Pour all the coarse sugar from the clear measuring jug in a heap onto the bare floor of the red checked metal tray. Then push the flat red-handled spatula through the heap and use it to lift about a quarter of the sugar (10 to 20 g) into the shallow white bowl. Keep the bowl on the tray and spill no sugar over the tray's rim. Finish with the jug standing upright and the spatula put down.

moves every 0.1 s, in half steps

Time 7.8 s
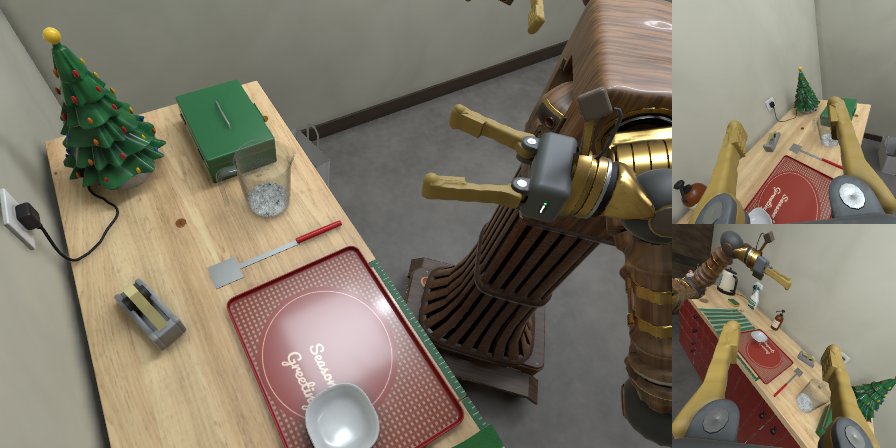C555 R567587415458507410411478540100e627574531 L529582333408508539539500592100e613638277

R506500499 L506500499
R505500496 L504500498
R504514498e478542504 L504512498e489496495
R504530498e478558504 L504530498e489514495
R504546498e478574504 L504548498e491530496
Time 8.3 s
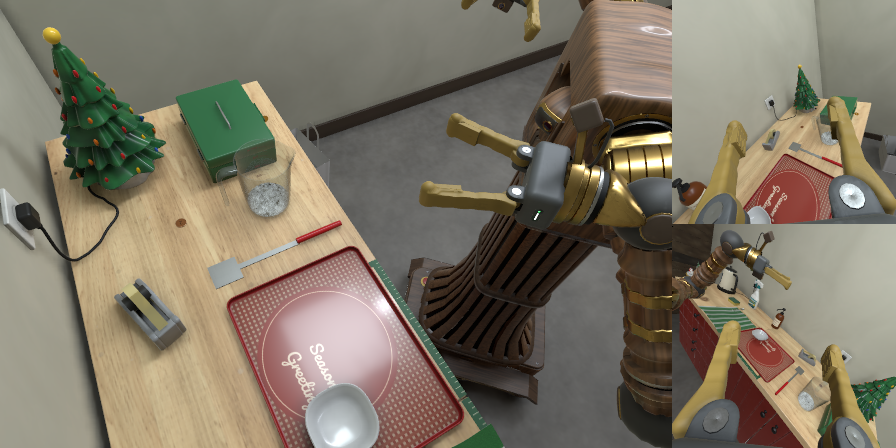C555 R567590415458507409411479540100e627576531 L529585333408508539539500592100e613641278

R505558496e474582506 L504558498e495538497
R505558496e474584506 L505558496e495540497
R505554496e475580505 L505554496e491536496
R507550497e477578506 L504550498e491534496
R506546499e478574504 L504544498e488528496
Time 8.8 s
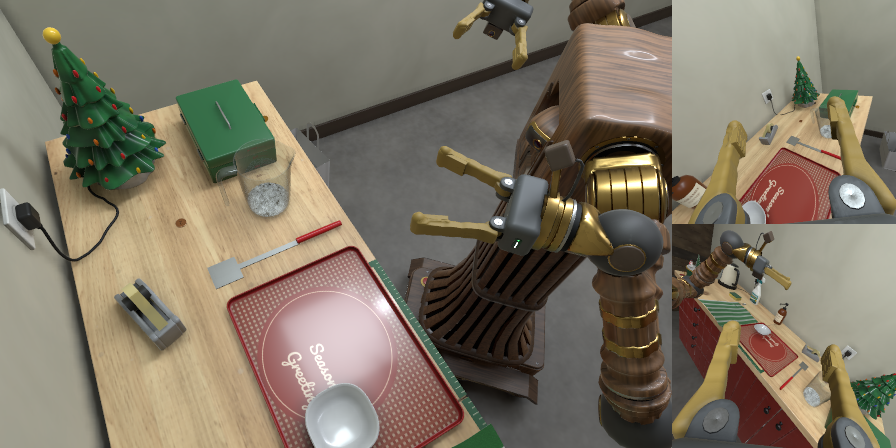C555 R567604415458507410411478540100e627589531 L529599333408508539539500592100e614654278

R506542499e479572505 L506542499e489526495
R504540498e481570504 L504540498e487524494
R505532496e484564501 L504532498e483518493
R505518496e482550502 L504518498
hold
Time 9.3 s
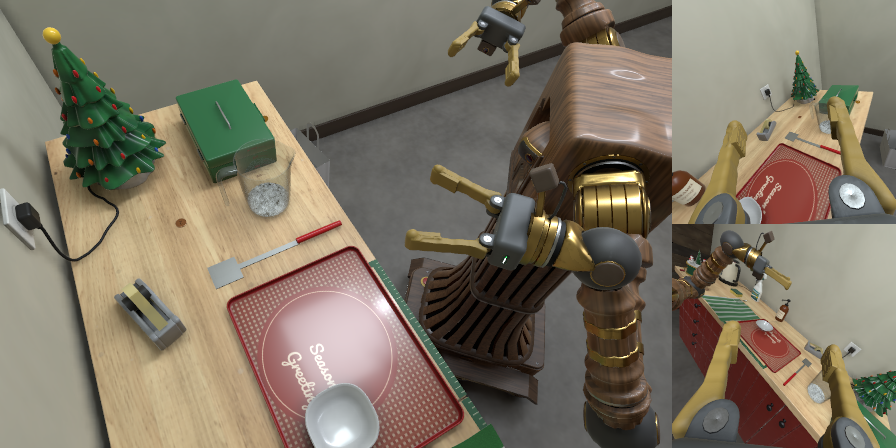C555 R567612415458507410411478540100e627599531 L529607333408508539539500592100e613663277

hold
hold
R504498498 L505498496
hold
L504498498500500500460
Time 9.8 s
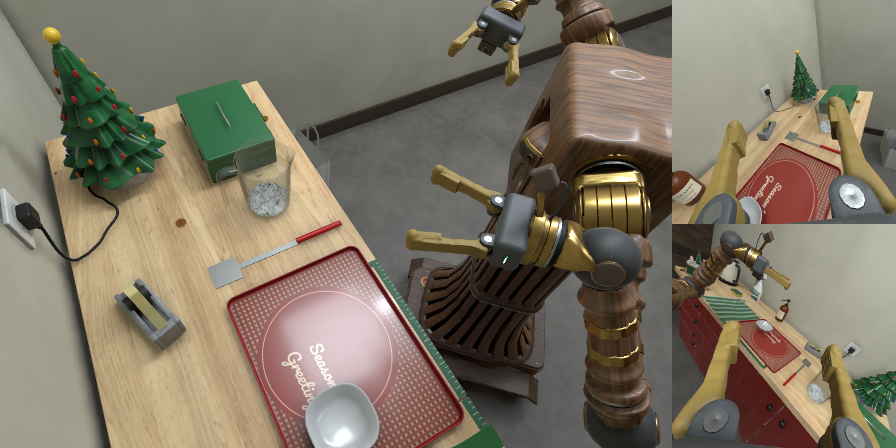C555 R567611415458507409411478540100e627599531 L529607333408508539539500592100e613663277

L498502503500502500460
L490510508498504499460
L473522515498506499460
L456536525498508496465
L438552537496512495500
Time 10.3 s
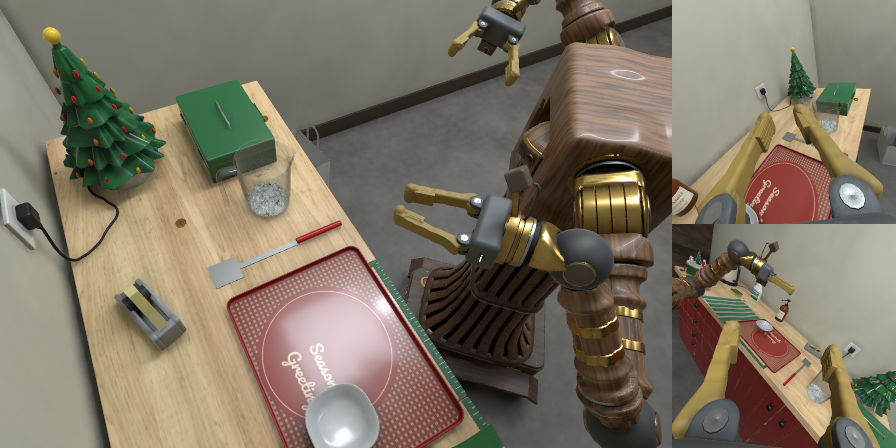C555 R567611415458507410411478540100e627599531 L523612337410510543543501590025e613662277

L425564545495516494500
L417570550495518494500
L413574549495518494500
L411574551494518491500
L411576551494518491500
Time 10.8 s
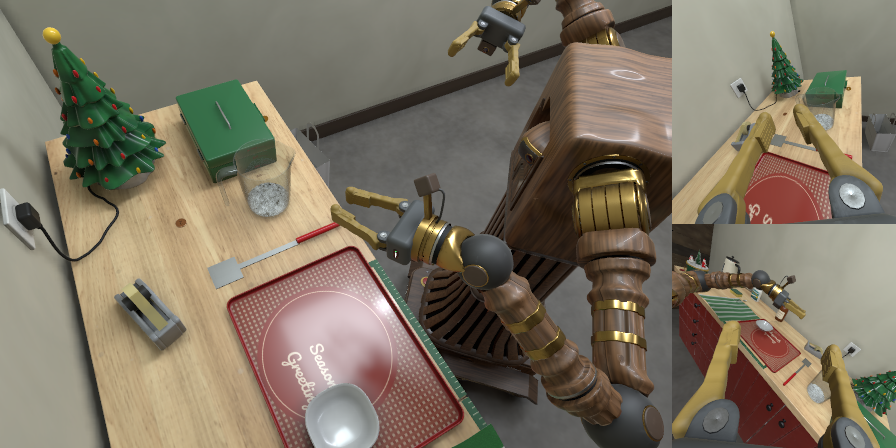C555 R567611415458507410411478540100e627599531 L505626348417516553554502584025e607653276

L412576553493518493500
L413574552495518494500
L419570551495518494500
L425564548495516494500
L424562547495516494500
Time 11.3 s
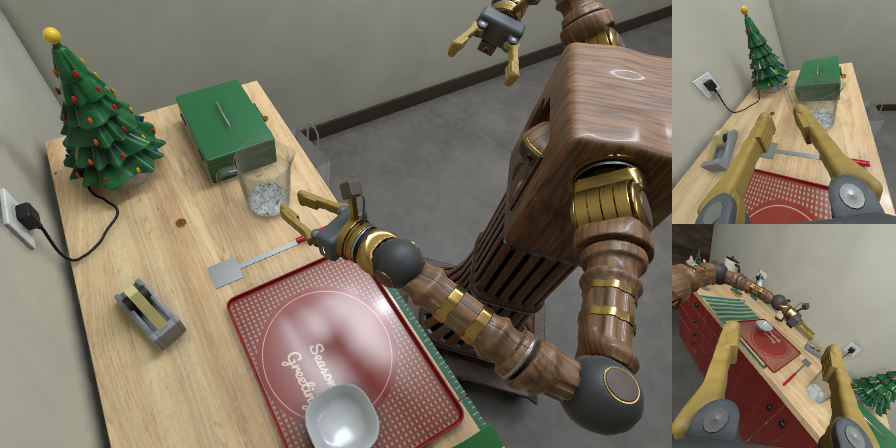C555 R567612415458507410411478540100e627599531 L485643360427524564566502575025e591636281

L418566548495516494500
L412570553495516494500
L410574557495516494500
L411572558495516494500e374558608
Re476526503 L414570557495518494500e382574620
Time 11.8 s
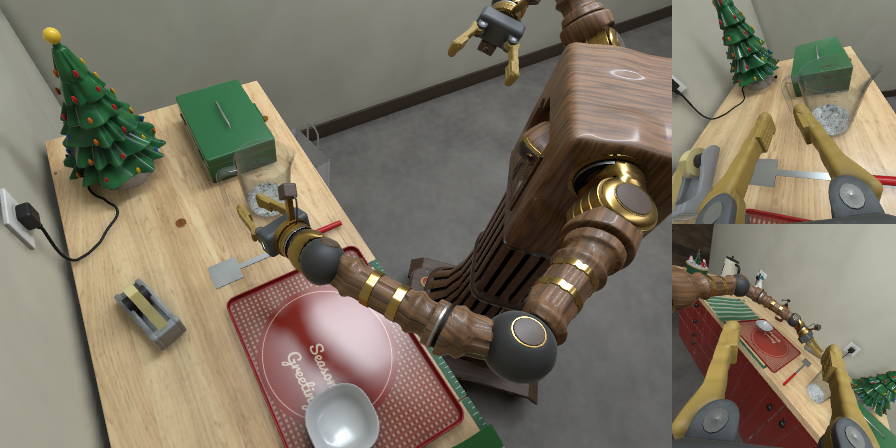C555 R567612415458507410411478540100e627599531 L461661372438532572576502564025e569635295

L425566552496516492500e397576628
L438560544497514493500e409570631
L454546534498510496500e428554621
L472530522499506497500
L488514514
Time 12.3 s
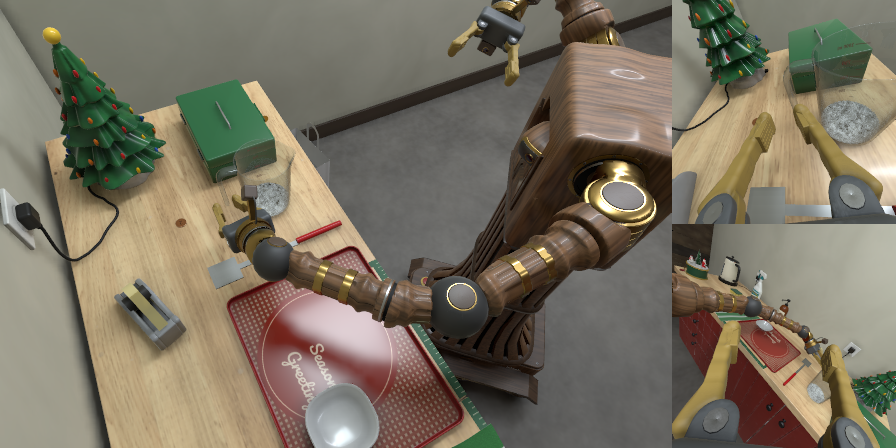C555 R567612415458507410411478540100e627599531 L449673380447536577582500557025e554647315

hold
L504498501500500500500
hold
L507496500
hold
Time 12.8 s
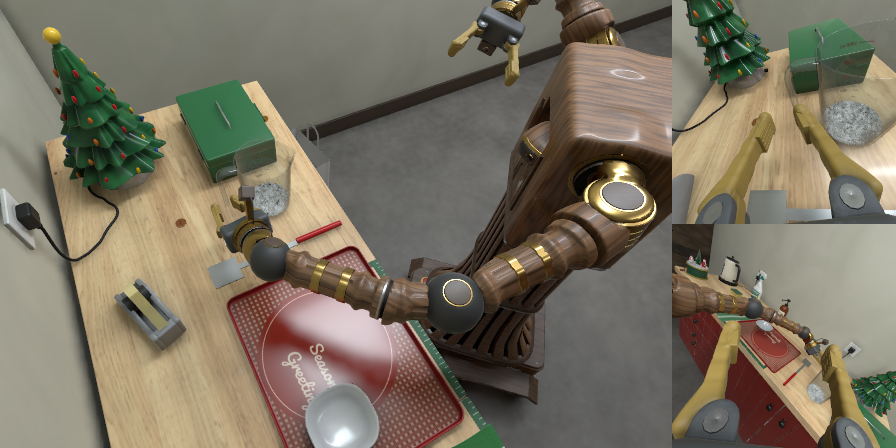C555 R567612415458507409411478540100e627599531 L448674381447536577582499557025e553648317

hold
hold
L510494500
hold
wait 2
L507496500
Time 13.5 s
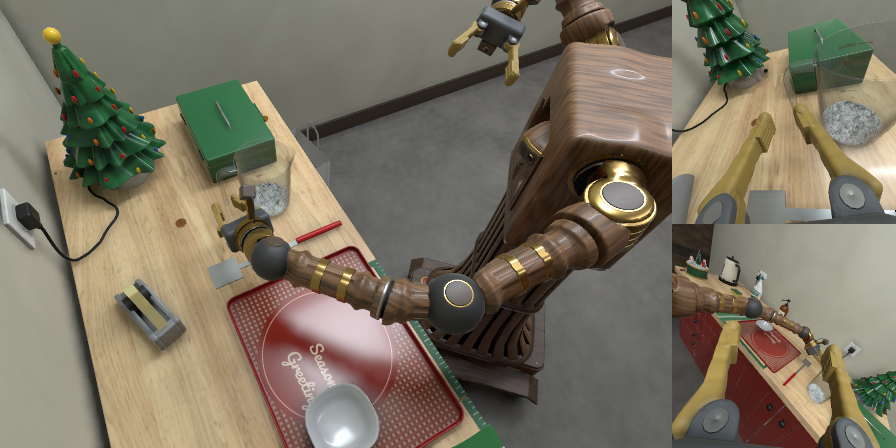C555 R567612415458507409411478540100e627599531 L448673381447536577582500557025e554648316

L504498508
L501502516
L494510533
L489514548
L485518557
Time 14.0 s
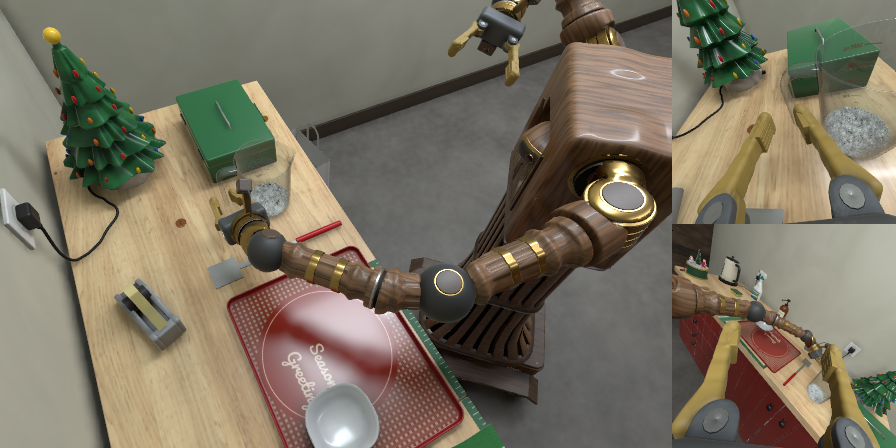C555 R567612415458507410411478540100e627599531 L445676387447536577583499556025e551649321

L489518558499500502500
L496514548
L502508533499500502500
hold
L511496505500500500500
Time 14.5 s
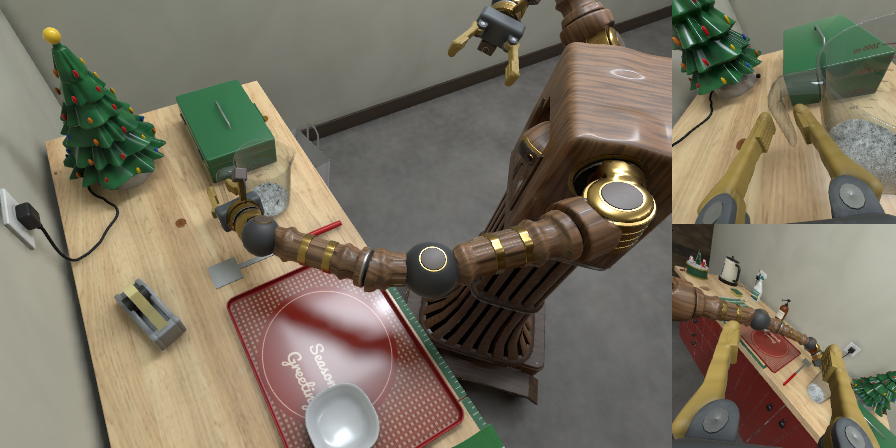C555 R567612415458507410411478540100e627599531 L442679395448536577583500556025e547651333

hold
hold
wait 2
L518494503
L518494503500500500475
hold
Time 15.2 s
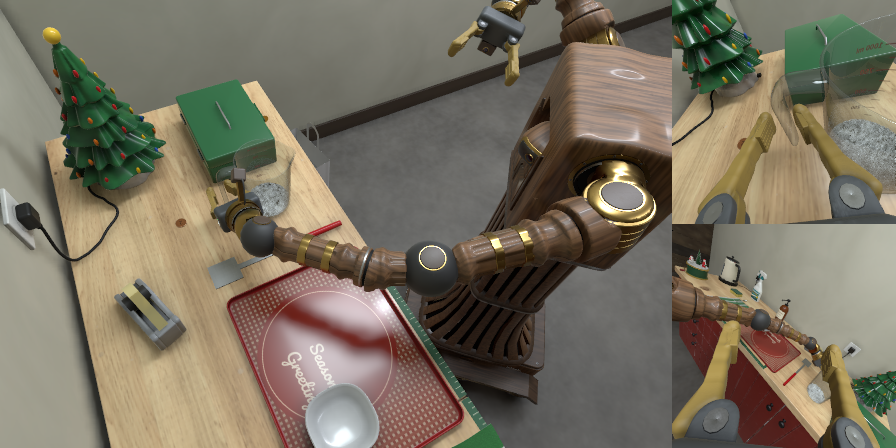C555 R567612415458507409411478540100e627599531 L441679395448536577583499556018e547651333

hold
hold
hold
hold
hold
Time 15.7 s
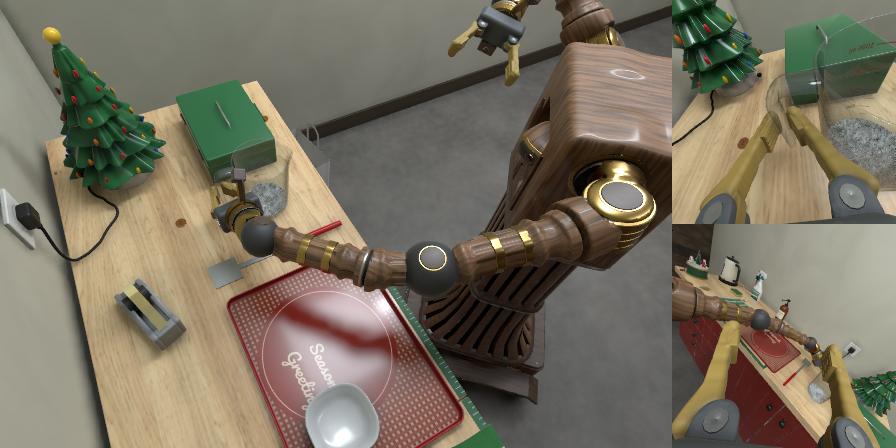C555 R567612415458507409411478540100e627599531 L441679395447536577583500556009e547651333

hold
L518488505
L518478505
L517458504
L517434504
L517414490499500502500
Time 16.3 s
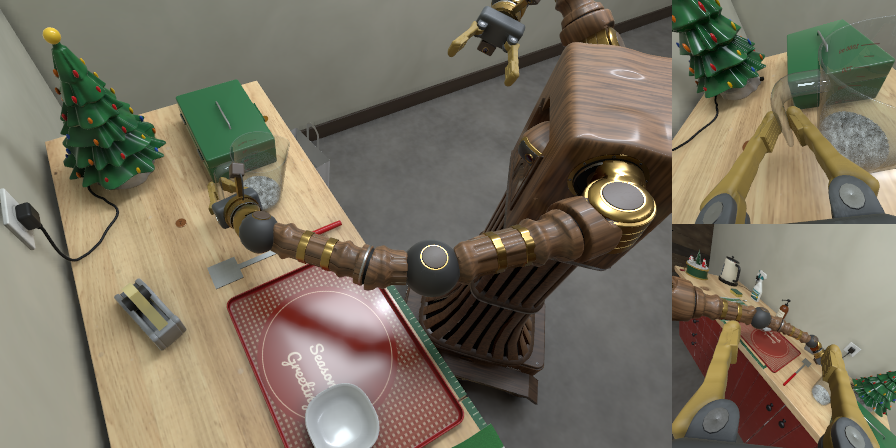C555 R567612415458507409411478540100e627599531 L441675395447536577582500557009e547648332

L521400470495500507500
L525402442490498510500
L529416416487496515500
L531434395483494517500
L530448380482492519500
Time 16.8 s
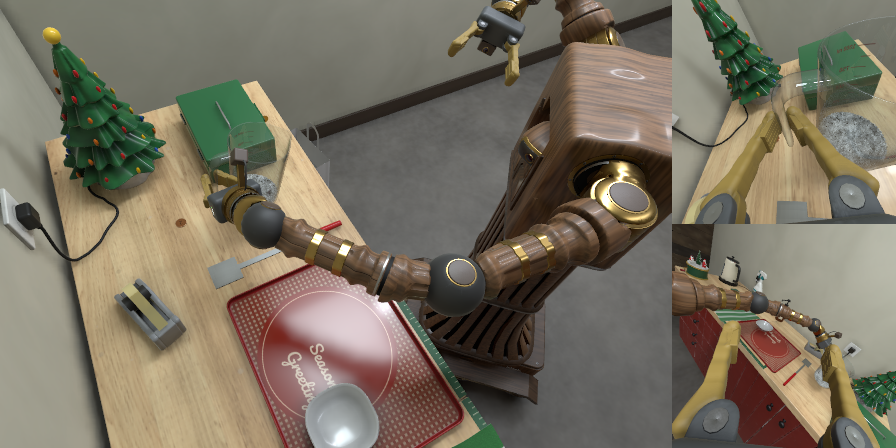C555 R567612415458507409411478540100e627599531 L444655381442537572580512559008e553638317

L531456375482492519500
L533460375481492521500
L535462376479492520500
L537464377479492520500
L538468375481492521500
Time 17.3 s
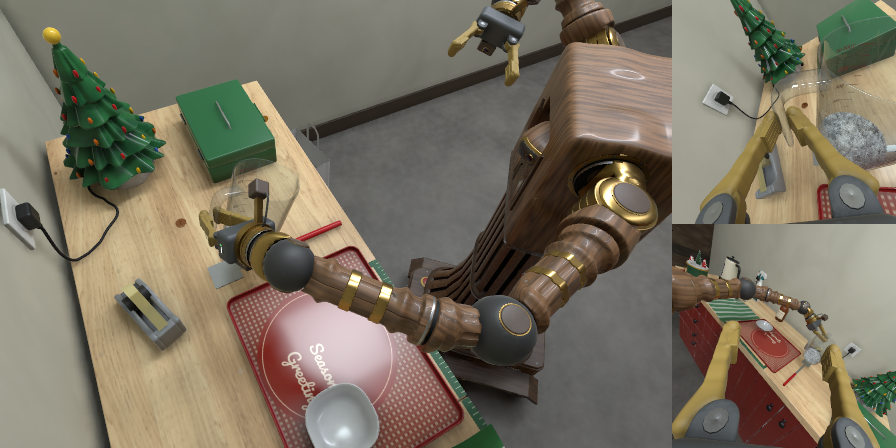C555 R567612415458507409411478539100e627599531 L450648355432538563573532560008e565635299

L539470376480492522500
L542472376480490522500
L545472378480490522500
L548472378478492524500
L550472379477492523500
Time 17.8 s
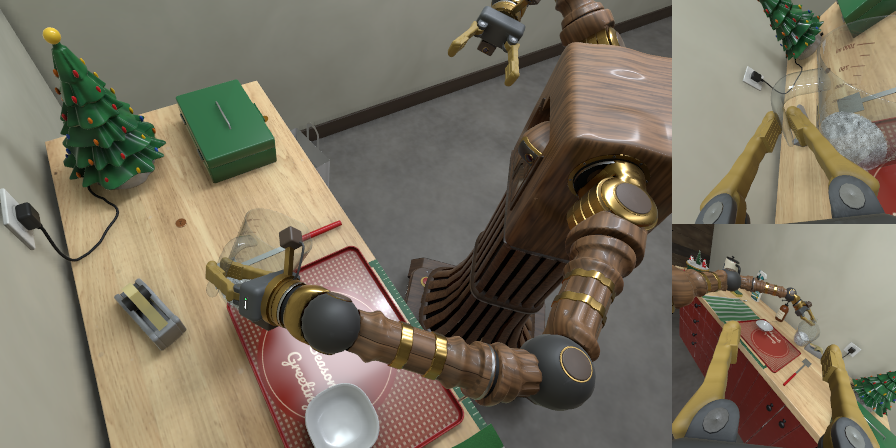C555 R567612415458507409411478539100e627599531 L459641324421534550560557556008e581636286

L552474380476492525500
L555476382475490526500
L560478386473490528500
L564480391471490528500
L564484401469492530500
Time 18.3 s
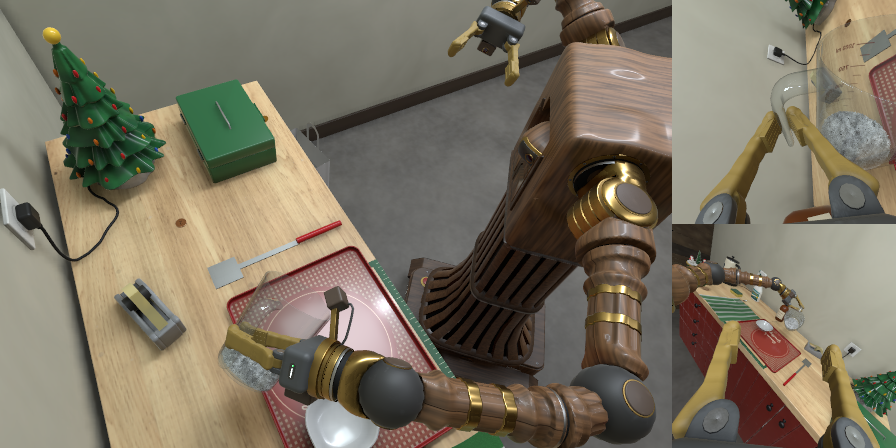C555 R567612415458507409411478539100e627599531 L471636297411526537542579545008e598639278

L563490417469494530500
L559498436469494530500
L555504463468496529500
L550514491466498528500e529508493
L545522519465500527500
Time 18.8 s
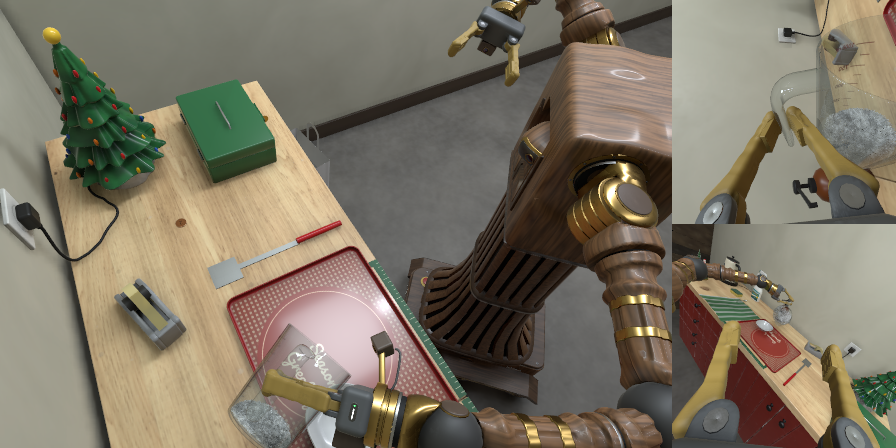C555 R567612415458507409411478540100e627599531 L483636284405512529519595524008e614643274

L539528535468500524500
L534528538472500522500
L527524531479502517500
L520516521485502511500
L513508514491502506500
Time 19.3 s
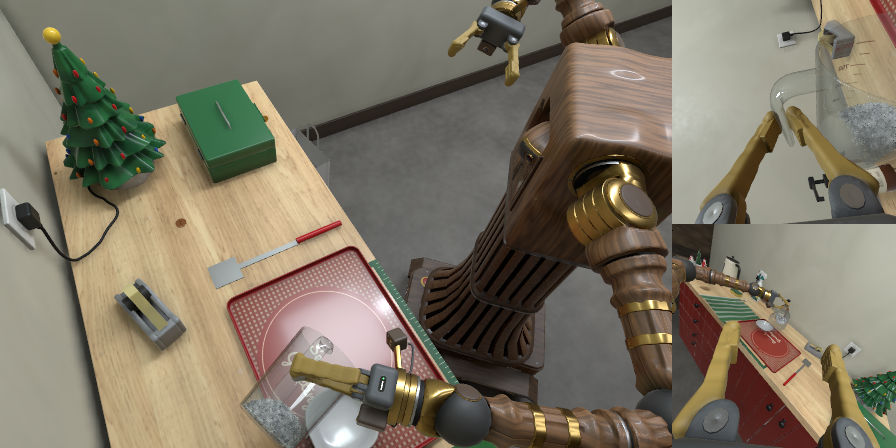C555 R567612415458507409411478540100e627599531 L490643291404503527504600504008e622649274

hold
L505500503497500501500
hold
hold
hold
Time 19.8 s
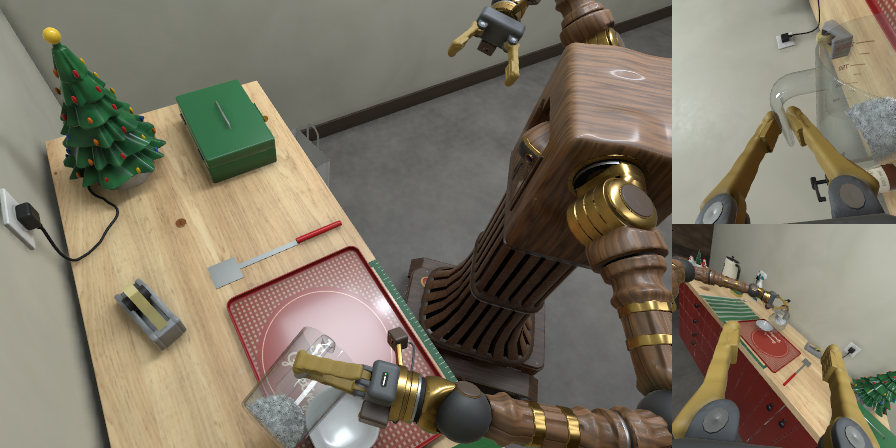C555 R567612415458507409411478540100e627599531 L490643292404503527503600501008e623649274

hold
hold
hold
hold
hold
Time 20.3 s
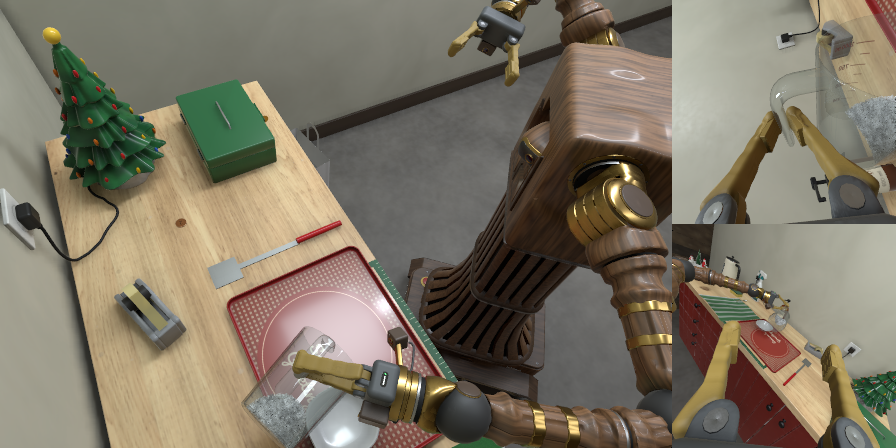C555 R567612415458507409411478540100e627599531 L490643292404503527503600501008e623649274

hold
hold
hold
hold
hold
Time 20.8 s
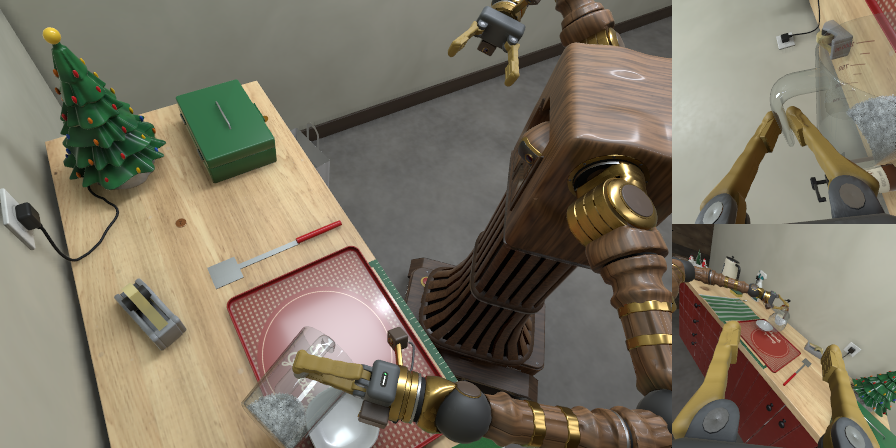C555 R567612415458507409411478540100e627599531 L490643292404503527503600501008e623649274

hold
hold
hold
L508496503497500505500
L512496508493500507500
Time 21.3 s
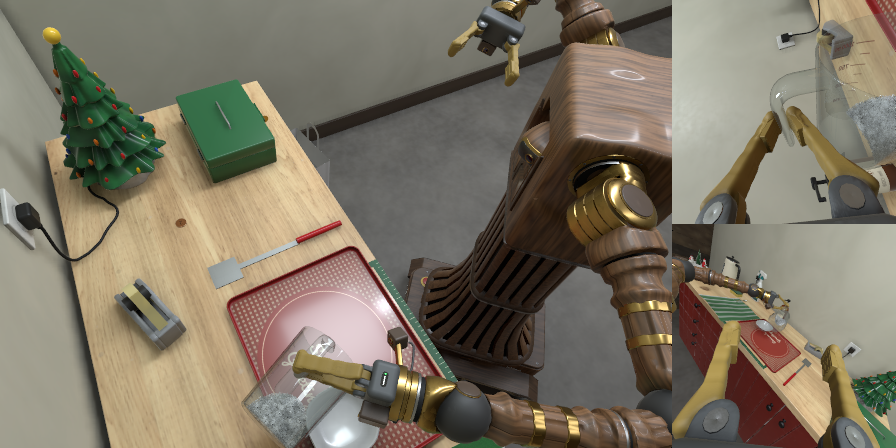C555 R567612415458507409411478540100e627599531 L491643292404502527502600501008e623649274

L519498518488500511500
L524498529481500514500
L529500535479500517500
L531498536477500518500
L527498531480502515500
